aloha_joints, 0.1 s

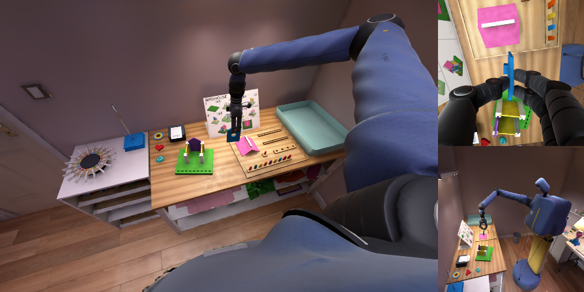R joints 100 51 -115 102 -73 4 -24, 731 -374 257, -5 0 -100, -96 26 5, 1, tips 0 -12 176, 15 11 178, -15 12 178. Torso joints 861. Base. Head -22 50. Camera 129 -37 912, 59 -24 -77, -37 -93 0
[1.739, 0.886, -2.013, 1.783, -1.277, 0.074, -0.427, 0.00, 0.000, -0.012, 0.176, 0.015, 0.011, 0.178, -0.015, 0.012, 0.178, 0.861, 0.000, 0.000, 0.000, -0.382, 0.872]

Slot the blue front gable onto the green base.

[1.732, 0.806, -1.995, 1.804, -1.266, 0.089, -0.292, 0.00, 0.000, 0.002, 0.170, 0.015, 0.001, 0.174, -0.015, 0.004, 0.174, 0.861, 0.000, 0.000, 0.000, -0.382, 0.871]
